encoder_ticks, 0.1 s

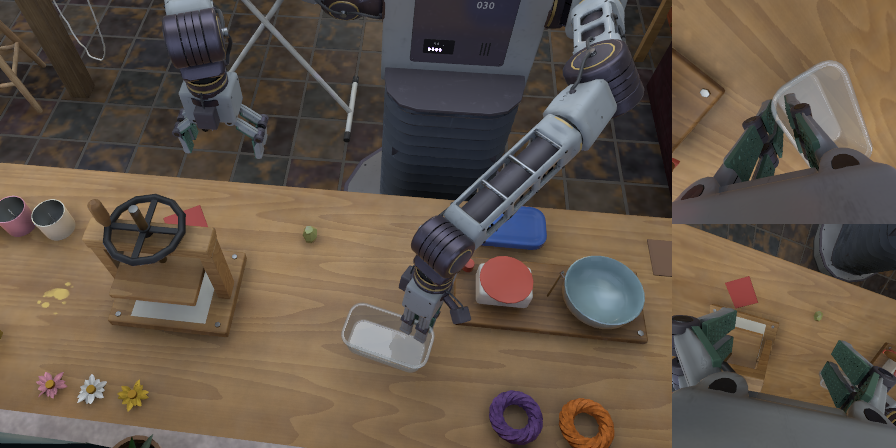R joints -18 128 30 93 -54 94 -160, 527 -413 1141, 0 0 -100, 0 100 0, 112. L joints 109 -2 -125 51 -56 67 -74, 728 -51 912, 16 -7 -98, 87 -46 18, 15. Torso joints 244. Camera 1151 -115 1913, -53 -10 -84, -13 99 -3
1840,3505,2389,3103,1435,3118,230,112,3282,2023,631,2624,1410,2813,1208,15,244

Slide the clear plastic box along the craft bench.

1839,3506,2390,3103,1435,3118,231,112,3298,2000,631,2653,1418,2804,1254,0,244
